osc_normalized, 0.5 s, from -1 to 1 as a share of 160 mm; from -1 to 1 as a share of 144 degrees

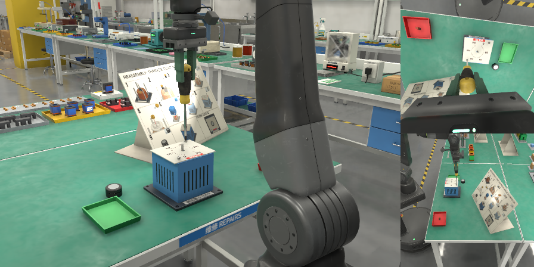R 373 -367 293, 0 0 -100, 41 91 0, 31. Base. Camera 86 553 469, 25 -91 -32, -96 -26 1

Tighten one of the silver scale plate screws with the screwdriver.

[0.000, 0.002, 0.051, -0.001, 0.003, 0.347, 0.61, 0.000, 0.000, 0.000]
